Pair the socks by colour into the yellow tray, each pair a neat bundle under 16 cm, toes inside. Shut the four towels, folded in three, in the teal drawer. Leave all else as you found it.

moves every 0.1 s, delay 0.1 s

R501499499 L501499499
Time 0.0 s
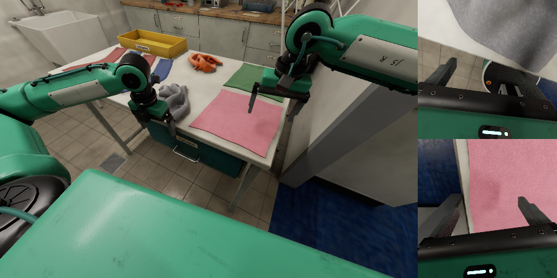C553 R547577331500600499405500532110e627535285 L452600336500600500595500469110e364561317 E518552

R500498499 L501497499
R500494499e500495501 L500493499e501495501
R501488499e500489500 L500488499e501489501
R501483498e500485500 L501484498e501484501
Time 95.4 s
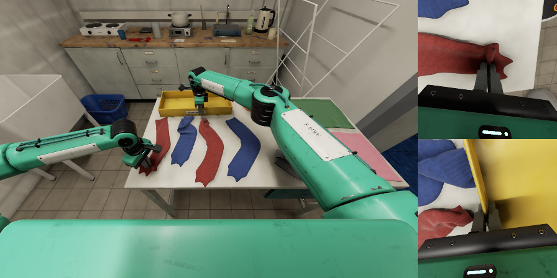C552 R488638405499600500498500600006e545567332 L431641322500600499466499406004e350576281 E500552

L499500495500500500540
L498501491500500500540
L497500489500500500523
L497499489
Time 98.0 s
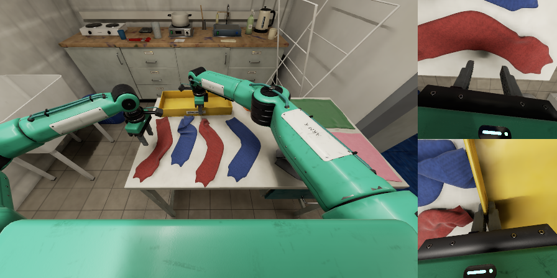C552 R488638405499600500498500600005e545567332 L431625351500600499492499400050e359573295 E500552

L502494530501493500500e514501517
L501496521501495500500e510500512
L501498511
hold
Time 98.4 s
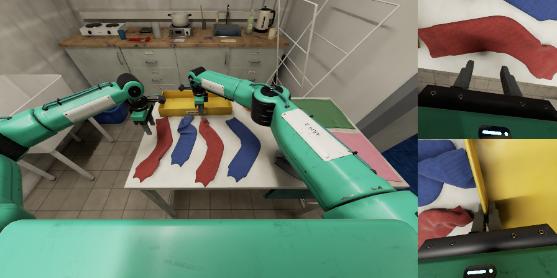C552 R488638405499600500498500600005e545567332 L431623361500600500500500400050e363572300 E500552

hold
hold
R501503499501502500521 L501499499
hold
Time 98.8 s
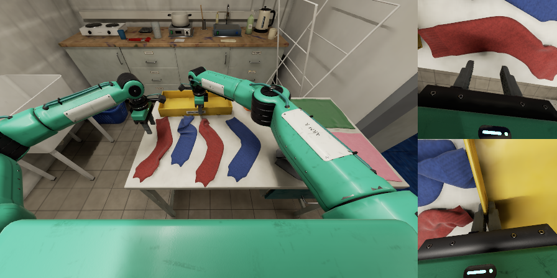C552 R488639405499600500498500600020e545567332 L431623361500600500500500400050e363572299 E500552

R501499498
R501495498
R498494498500500502500
R494496498500500504500
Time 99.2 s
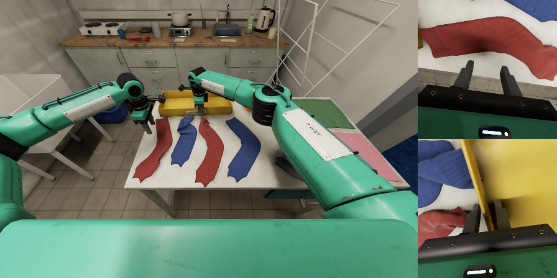C552 R487638404498600500499500600026e546566332 L431623361500600500500500400050e362572299 E500552

R487498498500500509500
R480498498500500514500
R477497498500499517500
R476496498500499517500
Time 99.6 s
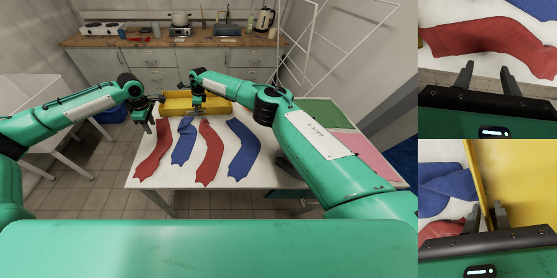C552 R479637404480598500499500600026e548569332 L431623361500600500500500400050e362572299 E500552

R476496497499499517500
R476496497499499517500
R476496498500499517500
R477496498500499516500
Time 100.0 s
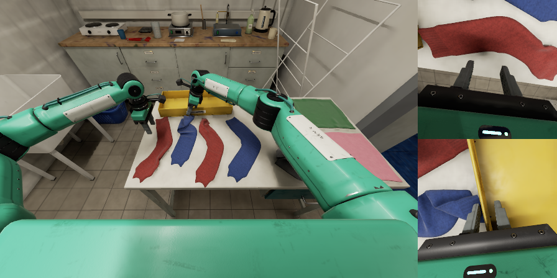C552 R468636404456590499497500600026e549574331 L431623361500600500500500400050e362572299 E500552

R482496498500500513500
R488497497500500510500
R494497498
hold
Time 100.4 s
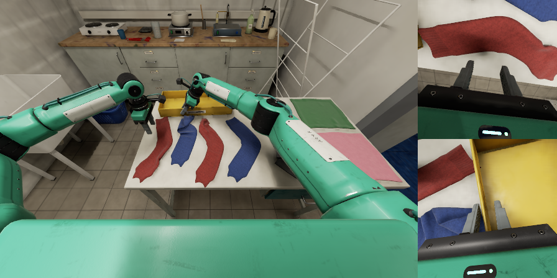C552 R461635404443582499497500600026e549577331 L431623361500600500500500400050e362572299 E500552

hold
hold
hold
R502499498
R502500498
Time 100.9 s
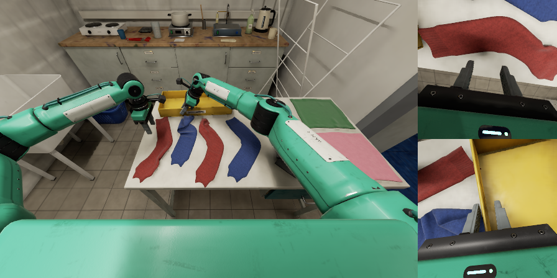C552 R461635404443582499497500600026e549577331 L431623361500600500500500400050e362572299 E500552

hold
hold
hold
R501498498500500501474
hold
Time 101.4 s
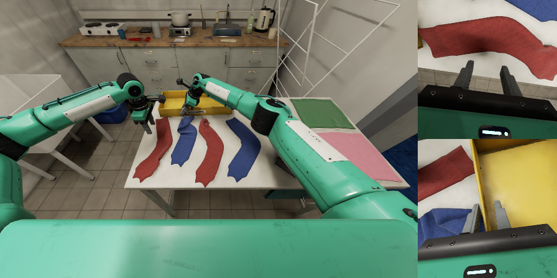C552 R461635404443582499497500600026e549578331 L431623361500600500500500400050e362572299 E500552

hold
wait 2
R501499499501500500500
hold
hold
